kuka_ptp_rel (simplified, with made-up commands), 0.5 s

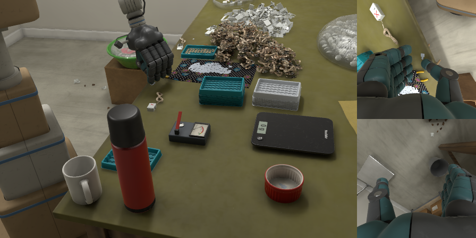R joints 51 12 45 14 -94 -85, 662 -241 872, 0 0 -100, 0 100 0, 156, tips 0 -96 181, 43 93 184, 14 93 184, -14 93 184, -43 93 184. L joints -59 56 120 27 -35 38, 113 503 782, 32 9 -94, -91 -26 -34, 24, tips 0 27 180, 43 -23 183, 14 -23 183, -14 -23 183, -43 -23 183. Torso joints 593. Camera 1270 36 1413, -75 35 -56, 47 88 -7

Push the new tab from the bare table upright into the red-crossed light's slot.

L: PTP_REL {A1 0.92, A2 -1.86, A3 -1.02, A4 0.64, A5 -0.38, A6 -2.41}
L: GRIP(24.3)
